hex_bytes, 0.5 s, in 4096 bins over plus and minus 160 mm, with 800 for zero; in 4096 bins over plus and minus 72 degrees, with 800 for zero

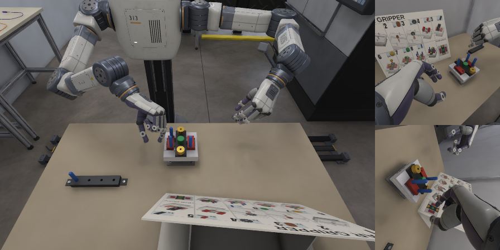R -97 454 355, 2 79 -61, 100 -2 1, 14, tips 15 26 124, 15 67 126, 7 43 74, -10 41 66, -22 39 59. L 173 441 455, -56 82 14, 23 0 97, 32, tips 15 -23 124, 24 -71 125, 6 -71 125, -10 -40 66, -21 -39 59. Camera 607, 1 74 67, 100 -1 0

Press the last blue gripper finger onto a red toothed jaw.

73025F9A39297FB972DAE8008008008008008008008008008008008008008008007FF801800800800800A99800800800800800800800800800800800800800800800
